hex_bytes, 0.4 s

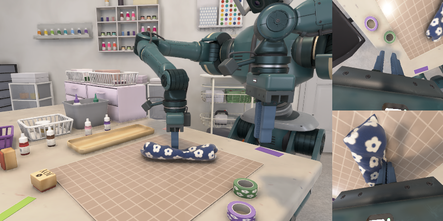R 25 254 627, 1 100 0, 3 0 100, 2. L 192 140 426, -1 100 0, 4 0 100, 18. Base. Camera 271, 0 21 98, 100 1 0

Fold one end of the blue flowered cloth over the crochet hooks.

7F77414E8800800800FA6800800800800800800D53800800800
